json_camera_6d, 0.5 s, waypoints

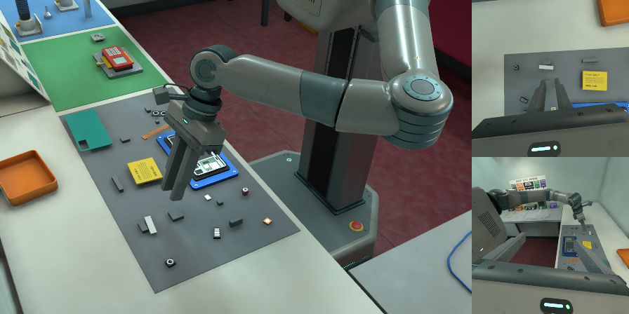R -181 -450 1188, 62 73 -27, -78 55 -30, 128. L -122 63 1005, -33 84 42, -58 -53 61, 23. Base. Camera 754, 4 -77 -63
{"right": {"position": [-0.181, -0.450, 1.188], "rotation": [0.064, -0.398, -0.915, -0.779, 0.553, -0.296], "gripper": 0.128}, "left": {"position": [-0.122, 0.063, 1.005], "rotation": [-0.741, 0.043, -0.670, -0.584, -0.533, 0.612], "gripper": 0.023}, "base": [0.000, 0.000, 0.000]}

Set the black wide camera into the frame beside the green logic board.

{"right": {"position": [-0.181, -0.450, 1.188], "rotation": [0.065, -0.399, -0.915, -0.779, 0.553, -0.297], "gripper": 0.128}, "left": {"position": [-0.121, 0.154, 0.922], "rotation": [-0.705, 0.055, -0.707, -0.629, -0.511, 0.586], "gripper": 0.023}, "base": [0.000, 0.000, 0.000]}
